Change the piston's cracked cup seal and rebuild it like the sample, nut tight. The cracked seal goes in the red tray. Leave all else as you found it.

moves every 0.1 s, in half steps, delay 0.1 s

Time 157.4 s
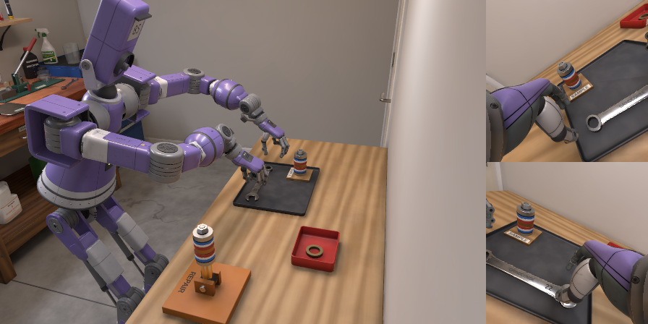C527 R506677563508598519594499466030t515516625i515578625m506544575r490540566e444621495 L526676617499600495406501535052t515487624i524419625m507420625r490460566e443612669

R495528529500498500500 L469530465
R495534527 L471538469
R496536517 L479542478500498500500e506508494
R497536507e490534511 L488542489e507506493
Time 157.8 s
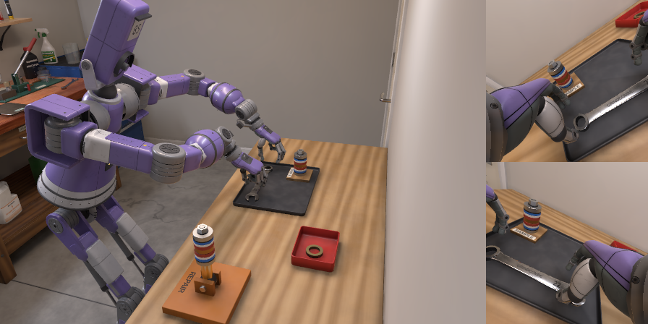C527 R506682567508598519594499467030t515516625i515578625m506544575r490540566e444624499 L522681612499600495406501534052t515487624i524419625m507420625r490460566e443613668

R499532503e487542506 L497536495
R500520500e492528503 L500524500
R500506500
hold
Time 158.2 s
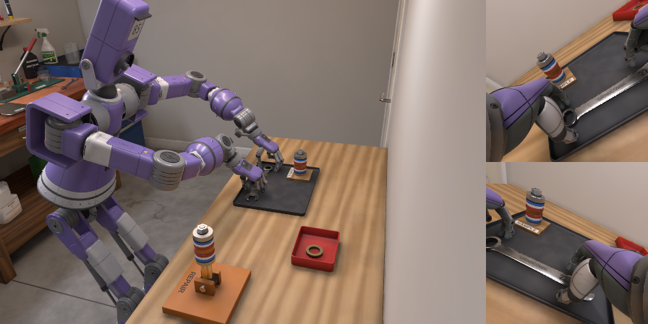C527 R505688568508598519594499467030t515516625i515578625m506544575r490540566e442631501 L520689610499600495406501533052t515487624i524419625m507420625r490460566e444615667

Lm499499500
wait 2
Lt500495500i500506500m500506500
Lt500489500i500511500m500511500
Lt500488500i500512500m500512500
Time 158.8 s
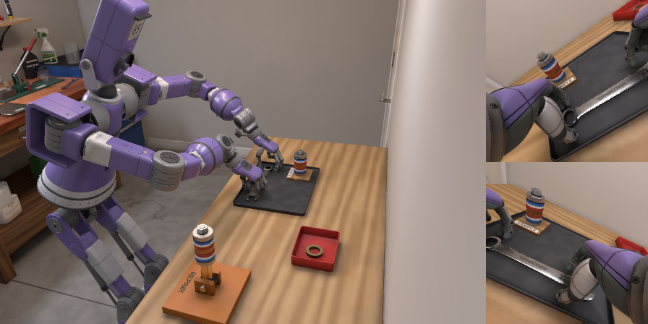C527 R505688568508598519594499467029t515516625i515578625m506544575r490540566e442631501 L520689611499600495406501533046t515484624i524423625m506423625r490460566e444615667

Lt500489500i500512500m500512500
Rt500500499 L500502500t500489500i500511500m500511500
Lt500496499i500501500m500501500
Lt501484495i499505498m500504497r500500498
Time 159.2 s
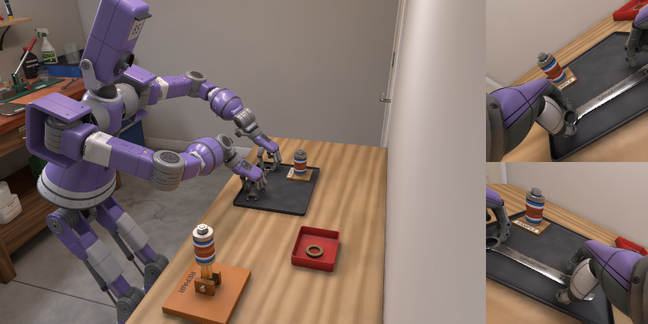C527 R505688568508598519594499467029t515516624i515578625m506544575r490540566e442631501 L520688610499600495406501533028t515477625i524434626m506434626r490460566e444615667

Lt502474491i498510496m500508495r500500497
L500498500t502472490i498513495m500511494
Rt500500501 L499488498t502472490i498516495m499514495r500500497
L501476497r500500497
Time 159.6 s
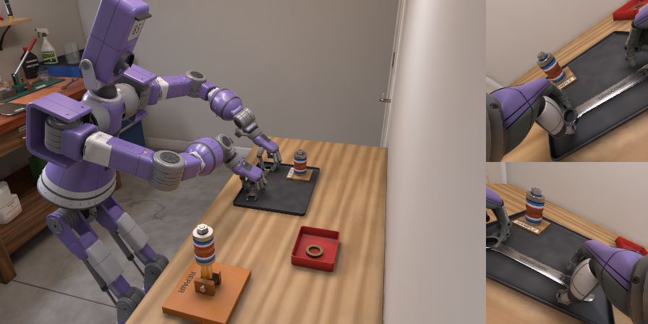C527 R505688568508598519594499467029t515516624i515578625m506544575r490540566e442631501 L520688611499600495406501533026t515474624i524433625m506433625r490460563e444615667

L500470496
L498468494t502473491r500499497
L498470497
L499478498
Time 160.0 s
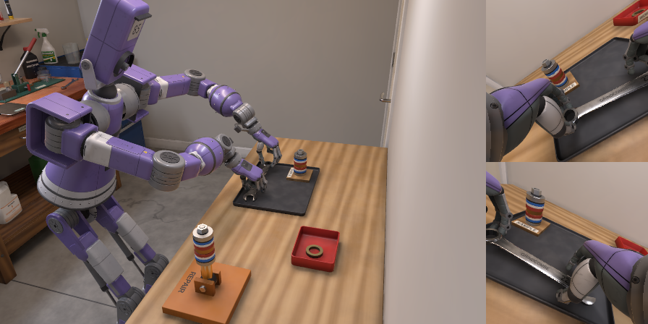C527 R505688568508598519594499467029t515516625i515578625m506544575r490540566e442631501 L520682610499600495406501533025t516473624i525433625m505435625r490459559e444613668

Lr500499497
hold
hold
hold
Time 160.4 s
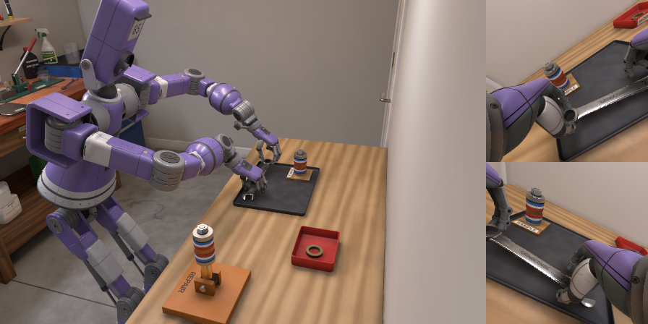C527 R505688568508598519594499467029t515516625i515578625m506544575r490540566e442631501 L520680610499600495406501533025t515473624i525433625m505435625r490458556e443612668

hold
Rt500505500i500496500
hold
Rt500505500i500496500
Rt500505500i500496500
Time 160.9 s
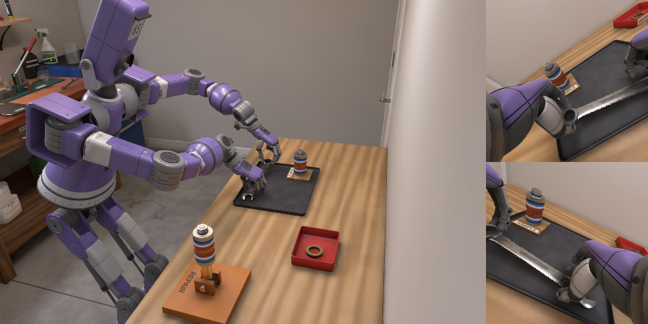C527 R505688568508598519594499467025t515519625i515574625m506544575r490540566e442631501 L520680610499600495406501533025t515473624i525433625m505434625r490458556e443612668

Ri500496500
Rt500500499i500496500
Ri500496500
Rt500499500i500496500 Li497517495r500499499
Ri499496500
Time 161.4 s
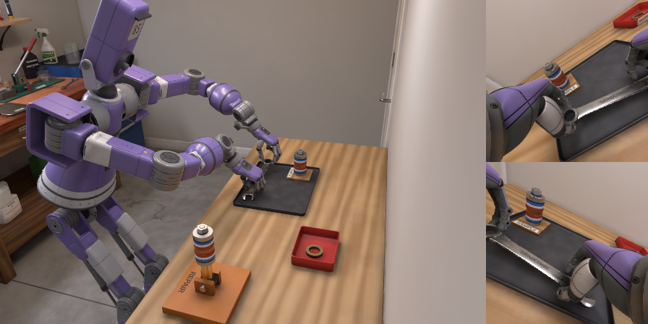C527 R505688568508598519594499467021t516520624i516569625m506544575r490540566e442631501 L520680610499600495406501533025t515473624i525433625m505434625r490458556e443612668

Ri499496500
Ri500496500
Ri501495500
Ri501495500
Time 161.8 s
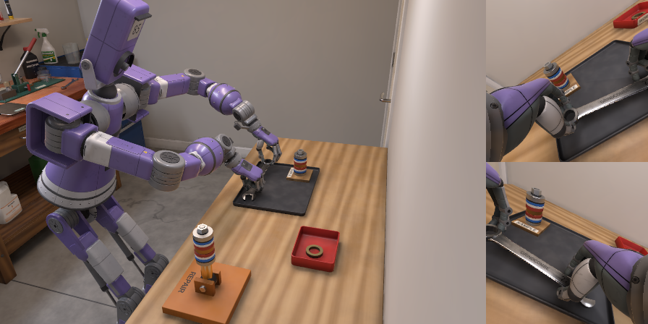C527 R505688568508598519594499467018t516520625i515564625m506544575r490540566e442631501 L520680610499600495406501533025t515473624i524433626m505435625r490457555e443612668

Ri500495500
Ri500496500
Rt500506499i500497499m500500499r500500499
Rt501514497i502490496m500500497r500500497
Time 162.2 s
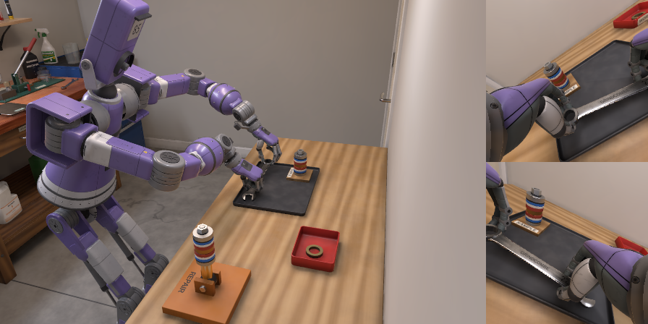C527 R505688568508598519594499467016t516520625i516559625m506544575r490540566e442631501 L520680610499600495406501533025t515473624i524433626m505435625r490457555e443612668

Rt501523494i503483492
Rt502525493i504480491m500500497r500500497
Rt500513497i502489496m500500497r500500497
R500486500t500501501i500500501m500500497r500500497 L500490500
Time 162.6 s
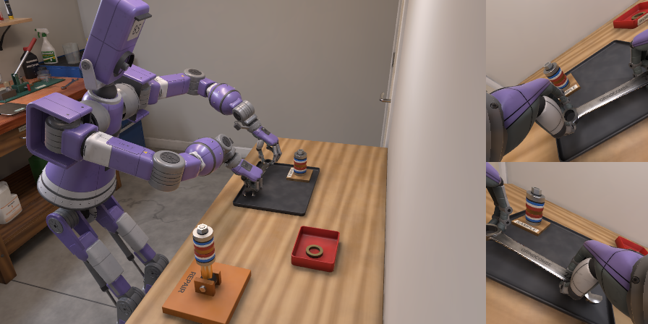C527 R505689568508598519594499467000t516533622i517549621m507544572r490540564e442631501 L520680610499600495406501533025t515473624i524433626m505435625r490457555e443612668

R500464500m500500497r500500497 L500476500499502498500
R502438499499500498500t500504499i500495499m500500497r500501497 L500452500
R500416500498500497500t501508498i501492498m500500497r500501497 L497426499498500497500i497518494m501512495
R499404498498500497500t501511497i502490496m500500497 L496410498500500496500
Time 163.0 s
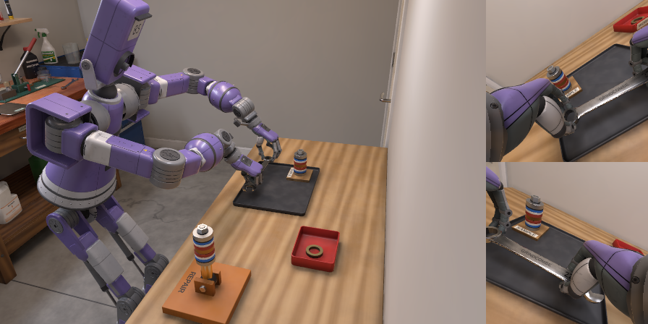C527 R506681568509598519594498466000t516532623i517550623m507544568r490541559e443627500 L520675610500600494406502533025t516473624i524433626m505435625r490457555e442611669

R497400495500498496500t502514496i503487494m500500497r500501498 L496406493500500496500
R493404481500498496500t502516495i503485493 L493406481498500497500
R487416464t502518493i500483491m500501498r500501499 L484416463
R480426446499498498500t501521492i499481489e488468444 L475428442499500498500e519484488
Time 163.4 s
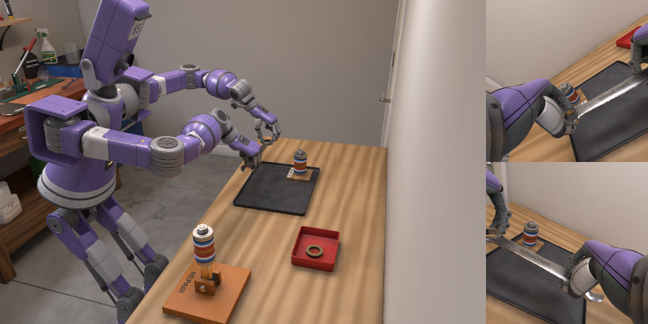C527 R505661566512598518594495467000t517533623i522549623m507544564r490542556e445617496 L519655608503600493406505532025t516474624i524433625m506435625r490457555e440607671

R474444429t503520493i503481490 L470448429
R468456416t504519493 L465458418
R466466413i503483491 L464468414
R467468414500498500500 L466470415500500500500
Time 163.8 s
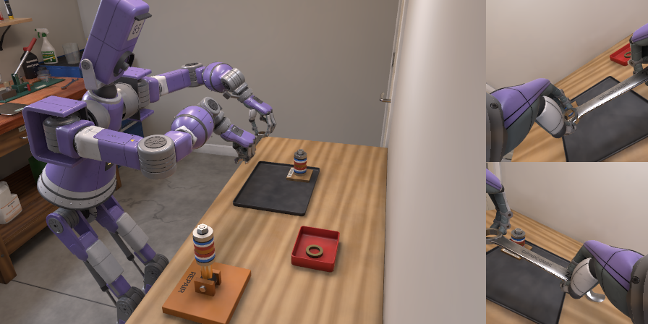C527 R499648552513598517594493468000t515534622i517548622m507545563r490543556e441611481 L513642593504600493405506532025t516474624i524433625m506435625r490457555e446605667

R465468411 L463470412
R466470413 L462470413500500500500e551484446
R467470410501498502500 L462470413500498500500
R468468412 L463470412
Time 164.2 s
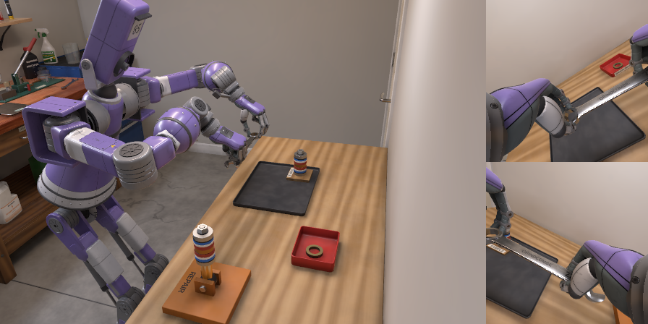C527 R492642533513598517595493469000t515535622i518548622m507545563r490543556e431608464 L506636575504600493405506531025t516474624i524433625m506435625r490457555e457603657

R466468413 L464472414
R470474427 L469476428500500500500t500473491
R478480443 L476480444
R488486465t505520493 L486488466
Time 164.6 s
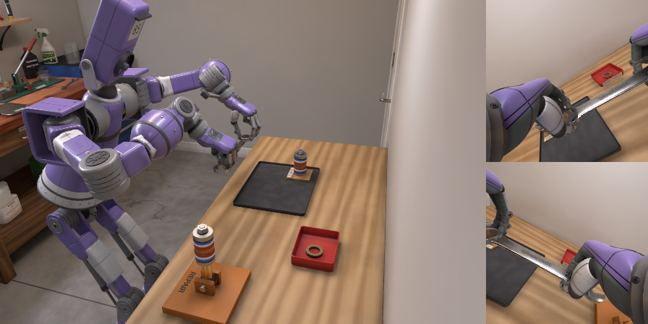C527 R485636515513598517595493470000t515535622i518548622m507545563r490543556e417605450 L498630557505600493405506530025t516474624i524433625m506435625r490457555e467600642

hold
hold
hold
hold
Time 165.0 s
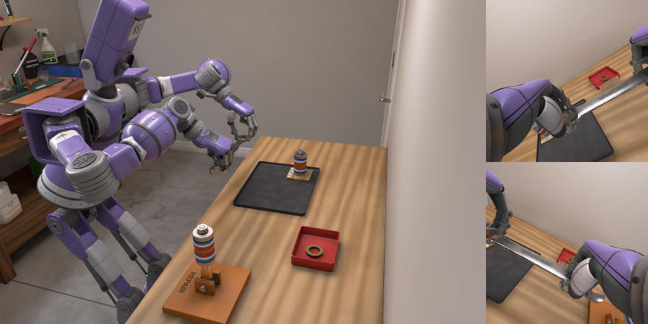C527 R484634511512598517595493470000t516535622i518548622m507545563r490543556e413605448 L497628553505600493405506530025t516473624i524433625m506435625r490457555e469599638

hold
B501498500
Rt506520493i503483492 B503492500
L499500498 B506483500
R500500493 B508476500
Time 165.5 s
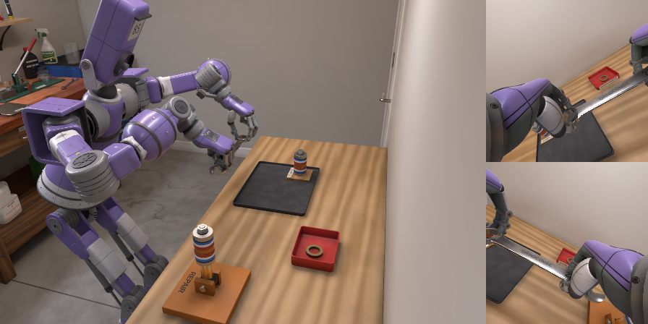C527 R484634510512598517595493470000t516535622i518548622m507545563r490543556e413605446 L497628552504600493405507530025t516473624i524433625m506435625r490457555e469599637

B509472500
B509471499
B509475499
B507481500
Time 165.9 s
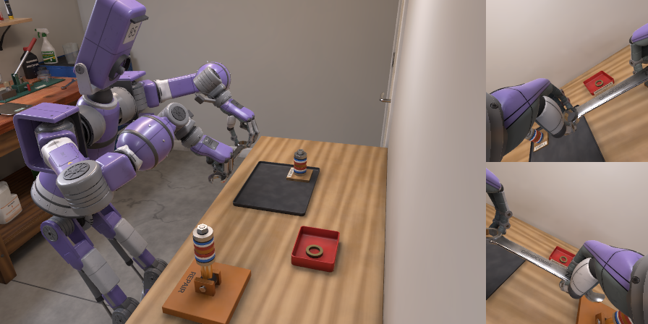C527 R484634497512598517595493470000t516535622i517549623m507545563r490543556e413605434 L497628539504600493405506530025t516473624i524433625m506435625r490457555e469599624

B504489500
R500498504500500500500
hold
hold
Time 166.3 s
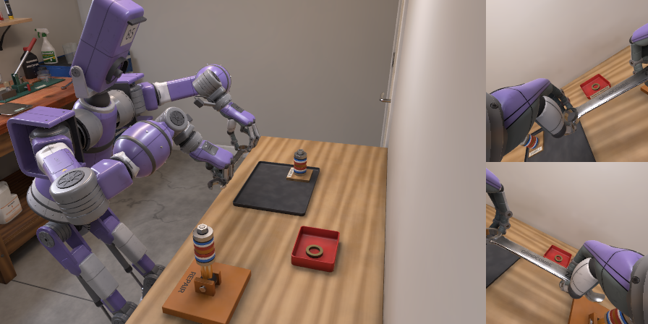C527 R484634490512598518595493470000t516535622i517549623m507545563r490543556e413605428 L497628533504600493405506530025t516473624i524433625m506435625r490457555e470599618

hold
hold
hold
hold
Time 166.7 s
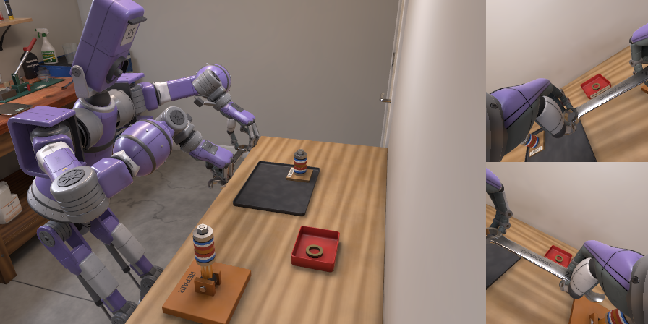C527 R484634491512598517595493470000t516535622i517549623m507545563r490543556e413605428 L497628533504600493405506530025t516473624i524433625m506435625r490457555e470599619

R495506484500500500500 L493506485500500500500
R487512464500498500500t507520493 L485514465500498500500
R479516440500496500500 L474518443500498500500
R476512428500496500500 L468514430498498501500
